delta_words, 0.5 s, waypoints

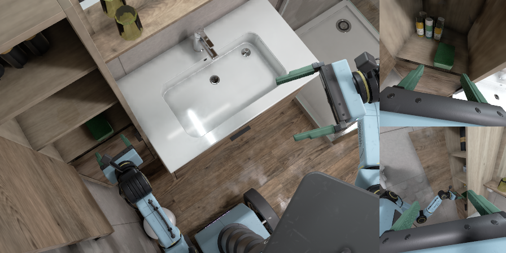R 200 638 204, -93 29 -21, -22 2 98, 110. L -251 1063 207, -50 57 65, 79 0 61, 85. Camera 1135, 0 97 25, 100 0 0

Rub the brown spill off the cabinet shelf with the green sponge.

done
